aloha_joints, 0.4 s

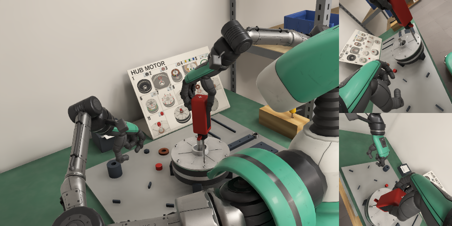R joints 120 26 -75 111 86 -88 58, 402 50 315, 1 -4 -100, 87 49 -1, 36, tips 14 21 124, 20 72 126, 4 72 126, -13 72 121, -28 82 110. L joints 84 67 -60 100 111 -79 -39, 485 236 191, -1 0 -100, -31 95 0, 16, tips 17 -25 106, 17 -69 108, 6 -44 74, -10 -40 66, -21 -39 60. Torso joints 237. Base. Camera -269 554 742, 76 -46 -46, -56 -83 -9
[1.463, 1.165, -1.043, 1.748, 1.943, -1.387, -0.678, 0.17, 0.017, -0.025, 0.106, 0.017, -0.069, 0.108, 0.006, -0.044, 0.074, -0.010, -0.040, 0.066, -0.021, -0.039, 0.060, 2.092, 0.451, -1.305, 1.943, 1.496, -1.530, 1.015, 0.37, 0.014, 0.021, 0.124, 0.020, 0.072, 0.126, 0.004, 0.072, 0.126, -0.013, 0.072, 0.121, -0.028, 0.082, 0.110, 0.237, 0.000, 0.000, 0.000]

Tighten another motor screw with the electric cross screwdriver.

[1.462, 1.165, -1.043, 1.749, 1.943, -1.386, -0.678, 0.16, 0.017, -0.025, 0.106, 0.017, -0.069, 0.108, 0.006, -0.044, 0.074, -0.010, -0.040, 0.066, -0.021, -0.039, 0.060, 2.091, 0.448, -1.305, 1.947, 1.494, -1.531, 1.022, 0.21, 0.017, 0.063, 0.107, 0.020, 0.048, 0.119, 0.004, 0.059, 0.121, -0.012, 0.065, 0.120, -0.028, 0.082, 0.110, 0.237, 0.000, 0.000, 0.000]
